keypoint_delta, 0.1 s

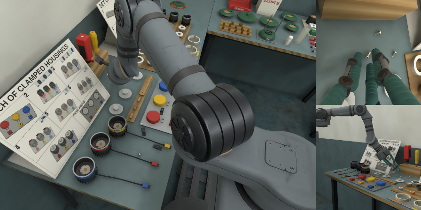R -129 675 692, -24 76 61, -32 -65 69, 20. Base. Camera 1521, 8 78 62, 99 -10 0

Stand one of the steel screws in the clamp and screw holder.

R496505500497497504500496504
